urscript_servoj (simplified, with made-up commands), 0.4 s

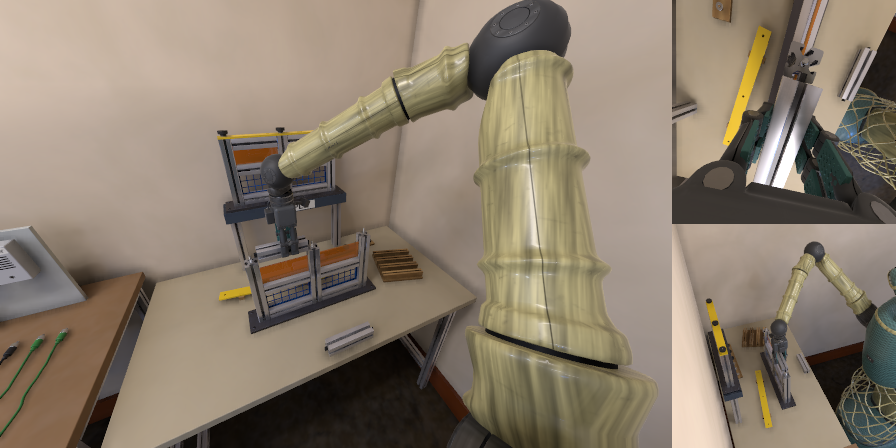R joints 148 30 28 110 134 60 -43, 684 -208 278, 0 0 -100, -99 12 0, 38. Torso joints 555. Base. Head -31 30. Camera 129 -47 679, 74 -44 -50, -51 -86 0
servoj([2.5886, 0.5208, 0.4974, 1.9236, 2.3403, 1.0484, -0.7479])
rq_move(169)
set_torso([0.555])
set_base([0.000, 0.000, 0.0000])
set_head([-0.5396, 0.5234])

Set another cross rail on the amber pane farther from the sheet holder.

servoj([2.5720, 0.5127, 0.4787, 1.9371, 2.3273, 1.0057, -0.7429])
rq_move(193)
set_base([0.000, 0.000, 0.0004])
